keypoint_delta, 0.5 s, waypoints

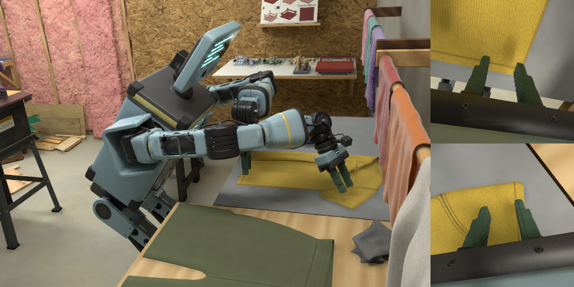R 358 621 1123, 37 87 -33, -67 0 -75, 36. L 68 626 1295, 0 100 0, -27 0 -96, 36. Base. Camera 1512, -3 38 93, 100 7 0

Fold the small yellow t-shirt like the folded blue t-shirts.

R505511472495500492489500498 L489509476501499500501500500 B500500500
